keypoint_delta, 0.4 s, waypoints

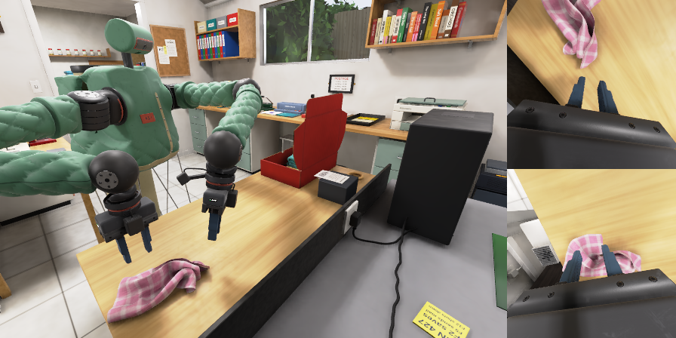R -286 390 431, 0 100 0, 69 0 72, 38. L -107 368 471, -16 97 -16, 6 17 98, 24. Base. Camera 468, -1 39 92, 100 2 0

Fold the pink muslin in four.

R500500500 L486528475503501497498500498 B500500500
